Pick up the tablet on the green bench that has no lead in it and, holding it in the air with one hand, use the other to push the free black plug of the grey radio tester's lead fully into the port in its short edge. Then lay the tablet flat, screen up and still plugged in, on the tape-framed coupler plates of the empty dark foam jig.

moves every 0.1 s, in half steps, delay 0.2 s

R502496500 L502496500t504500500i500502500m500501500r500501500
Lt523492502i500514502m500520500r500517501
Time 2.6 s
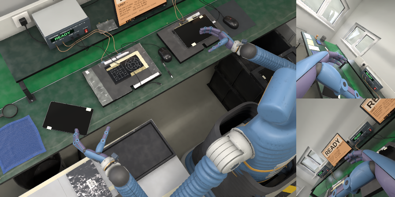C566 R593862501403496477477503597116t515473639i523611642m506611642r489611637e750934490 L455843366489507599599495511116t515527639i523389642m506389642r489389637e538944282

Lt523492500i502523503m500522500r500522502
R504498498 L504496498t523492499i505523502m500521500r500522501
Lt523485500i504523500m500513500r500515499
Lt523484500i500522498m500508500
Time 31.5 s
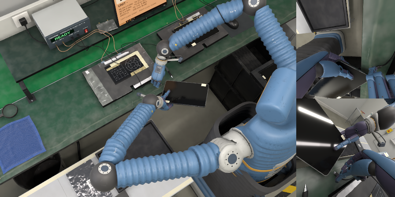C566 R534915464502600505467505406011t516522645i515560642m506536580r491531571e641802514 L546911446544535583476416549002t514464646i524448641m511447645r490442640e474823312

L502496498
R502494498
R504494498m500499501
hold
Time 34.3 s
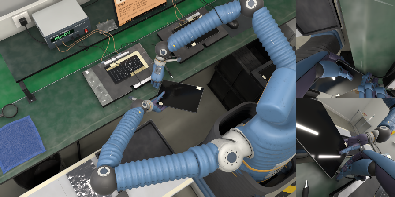C566 R533919465502600505471505404006t517526644i515559642m506535581r491531571e639806514 L539919447554519582466416541002t512465645i524449641m511447645r490440641e473830310

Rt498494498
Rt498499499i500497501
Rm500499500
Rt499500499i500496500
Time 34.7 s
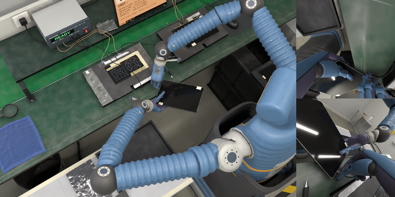C566 R533919465502600505471505404006t517527644i515560642m506535582r491531571e639807514 L539919447554519582466416541002t512465645i524449641m511447645r490440641e473830310

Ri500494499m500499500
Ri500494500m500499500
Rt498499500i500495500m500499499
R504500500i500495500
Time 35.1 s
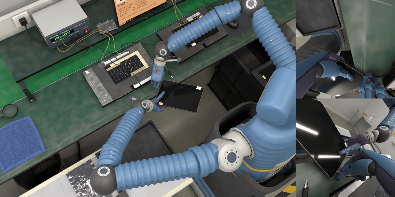C566 R533919465502600505471505404002t516528644i515556642m506535581r491531571e639807514 L539919447554519582466416542002t512465645i524449641m511447645r490440641e473830310

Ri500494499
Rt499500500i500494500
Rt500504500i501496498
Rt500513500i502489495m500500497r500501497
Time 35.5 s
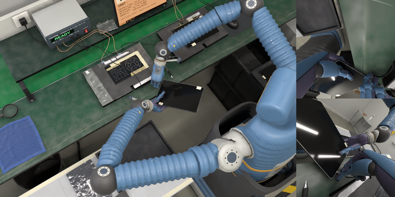C566 R533919465502600505471505404003t516526644i515553643m506535580r491531571e639806514 L539919447554519582466416541002t512465645i524449641m511447645r490440641e473830310

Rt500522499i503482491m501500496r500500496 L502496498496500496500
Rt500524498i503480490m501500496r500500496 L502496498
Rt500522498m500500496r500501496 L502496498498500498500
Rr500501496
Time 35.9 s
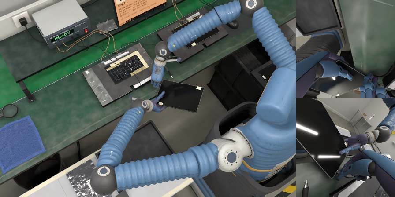C566 R533919465502600505471505404000t516529645i516551642m506535579r491531567e639807514 L539919447554519582465416542002t512465645i524449641m511447645r490440641e473830310

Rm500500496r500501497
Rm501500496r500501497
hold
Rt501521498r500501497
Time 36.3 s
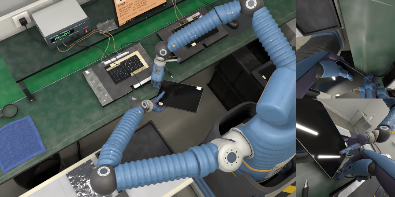C566 R533919465502600505471505404000t516529645i517551642m506535577r491533563e639806514 L539919447554519582466416542002t512465645i524449641m511447645r490440641e473830310

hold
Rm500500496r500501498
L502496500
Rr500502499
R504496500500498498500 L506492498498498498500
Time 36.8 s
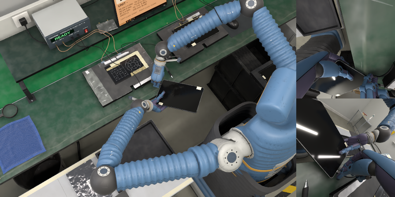C566 R533919465502600505471505404000t516529645i517551642m506535577r491534559e639806514 L539919447554519582466416542002t512465645i524449641m511447645r490440641e473830310

R502490500498496496500i501480491m501500496 L512482497500498500500
R500482502498496494500 L516472499500496502500
R496472502498496492500 L514462507500494506500
R492466504496494490500 L509458514502494506500
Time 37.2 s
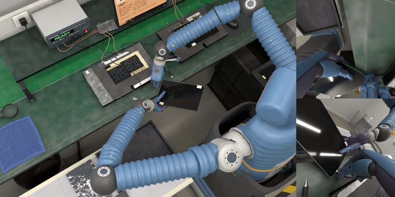C566 R533918465504600504473505404000t517529645i515551642m506535575r491536558e639807514 L540917447553519583466415541002t513464645i524448641m511447645r490440641e473829309

R486462509496494490500 L503460522502494506500
R479464511498494490500 L497466528502494506500
R475464513498494490500 L494468532504494506500
R473466515497496488500 L492472532504494506500
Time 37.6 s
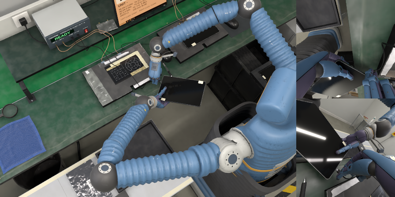C566 R531912467511599503477505403000t517529645i514552642m507535575r491536558e636806512 L540910451547521585470413539002t513464645i524448641m511447645r490440641e474822311

R471470515496496490500t499519497i503483492m500500496 L490474534502494506500
R471472515498494490500 L488474537502494506500
R477478513498494492500t497499499i498501502m500498506r500495513e463532484 L492478532502496504500e500482532
R490488506t497501499i494501501e478530493 Le497500512
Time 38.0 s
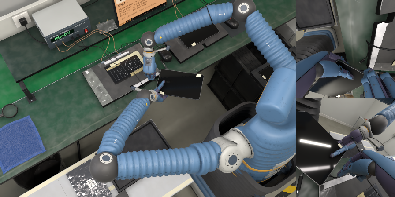C566 R524905470519598501481504402000t518536645i519546641m507536573r491536558e630808508 L538905458542522588474410535002t513464645i524448641m511447645r490441641e475813319

Ri495499501m500499506 L502494502e496514500
Rt498504499r500500502 Le496518498
Rt498501500i500498499 Le494520494
Rt498505499i501494497m501500500r500501498 L504496498e494520494
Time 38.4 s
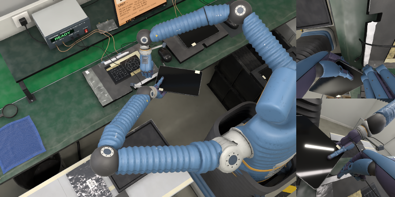C566 R522903471522598501483504401000t517534644i515547643m506534578r491531571e626811507 L536903462541523588476409534002t513464645i524448641m511447645r490441640e475808323

R502496500t498505500m500500498r500500496
Rm500500496r500500496 L502494500
Rm500500497r500501497
R508496498500500502500t498503500i500498499m500500498r500501499 L508494490498500496500
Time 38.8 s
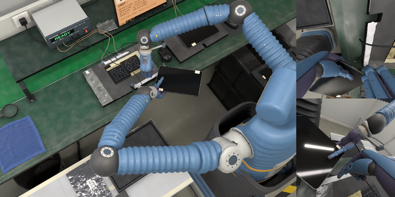C566 R522903471522598501483504401000t517534644i515546642m507535577r491532568e626811507 L536903462541523588476409534002t513464645i524448641m511447645r490441641e475808323

R514496497502500504500t498496500i500506500m500500502r500500502 L519496481498500492500
R520496497502500508500t498490500i500513500m500500503r500499504 L525500473497500488500
R524496495502500510500t498489500i500513500m500500504r500499504 L530504467495500486500
R530500495501500512500t499491500 L530510467495500484500
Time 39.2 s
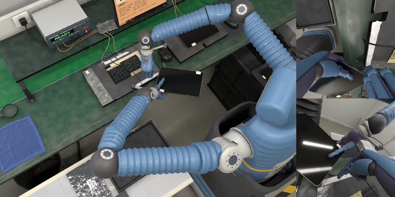C566 R524903471520598502483505402000t517533644i515549642m506535577r491532567e628810507 L538903459541522588473410535002t513464645i524448641m511447645r490441641e475809322

R536502494501500512500m500500503 L530514467495498484500
R538508494502500510500t499496499i500501500 L525518471493498484500
R536512494502500510500 L521520475493500484500
R530520495504500510500 L517518481495500486500
